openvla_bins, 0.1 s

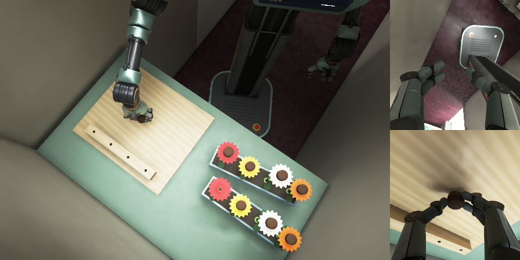R -222 -49 1154, 2 30 95, 100 -8 1, 25, tips 0 -21 145, 12 20 147, -12 22 146. L 547 -241 1263, 2 26 96, -99 -11 5, 39, tips 0 29 145, 12 -28 147, -12 -28 147. Base. Camera 1168, 1 -25 -97

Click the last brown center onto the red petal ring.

138 135 113 128 128 128 21 128 128 128 128 128 128 128 128 128 128 128 128 128 128 128 80 128 128 128 128 128 128 128 128 128 128 128 128
